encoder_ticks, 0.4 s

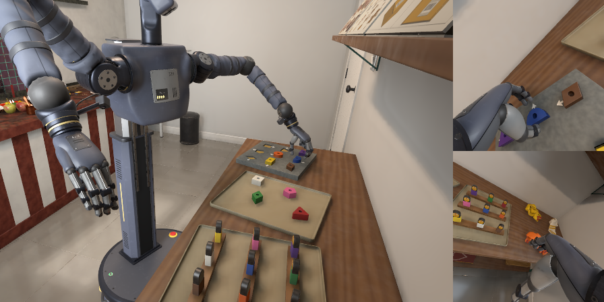R joints -5 140 -34 122 -26 3 156, 421 -451 263, 0 0 -100, 100 0 0, 96, tips 15 -12 123, 21 106 124, 4 106 125, -13 107 122, -28 104 102. L joints 47 90 -82 97 60 -22 38, 445 540 62, 0 -1 -100, -99 -15 0, 49, tips 15 -14 124, 25 -79 126, 7 -78 126, -10 -41 58, -21 -40 53. Torso joints 703. Base. Camera 949 -702 597, -56 73 -39, 78 62 5
1989,3644,1666,3438,1748,2081,3826,96,15,-12,123,21,106,124,4,106,125,-13,107,122,-28,104,102,2587,3077,1114,3149,2727,1801,2476,49,15,-14,124,25,-79,126,7,-78,126,-10,-41,58,-21,-40,53,703,0,0,2048

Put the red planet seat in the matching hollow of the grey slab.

1989,3644,1666,3437,1747,2082,3826,96,15,-12,123,21,106,124,4,106,125,-13,107,122,-28,104,102,2609,3031,1153,3215,2632,1693,2578,68,15,-5,124,24,-88,125,7,-88,126,-10,-41,63,-21,-39,59,703,0,0,2048
